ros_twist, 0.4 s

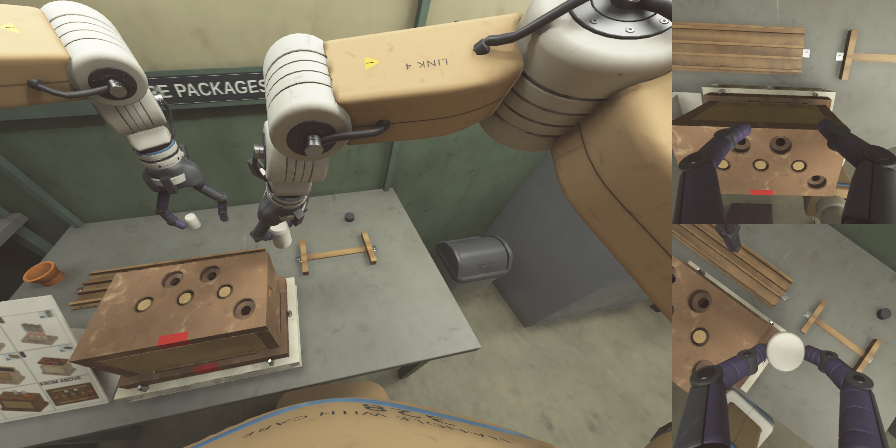R 412 85 340, 33 27 -91, 64 -77 0, 32, tips 0 -23 145, 0 25 146. L 460 259 331, 0 0 -100, 18 -98 0, 70, tips 0 44 146, 0 -43 146. Base. Camera 98 -7 688, 67 -5 -74, -8 -100 0

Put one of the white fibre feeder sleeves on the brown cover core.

right_twist: {linear: {x: -0.001, y: 0.002, z: 0.000}, angular: {x: 0.00, y: 0.00, z: 0.00}}
right_gripper: {position: 0.017}
right_thumb: {thumb_x: 0.000, thumb_y: 0.000, thumb_z: 0.000}
right_index: {index_x: 0.000, index_y: 0.000, index_z: 0.000}
left_twist: {linear: {x: -0.002, y: 0.002, z: 0.000}, angular: {x: 0.00, y: 0.00, z: 0.00}}
left_gripper: {position: 0.070}
left_thumb: {thumb_x: 0.000, thumb_y: 0.000, thumb_z: 0.000}
left_index: {index_x: 0.000, index_y: 0.000, index_z: 0.000}
cmd_vel: {linear: {x: -0.063, y: 0.216}, angular: {z: -0.325}}
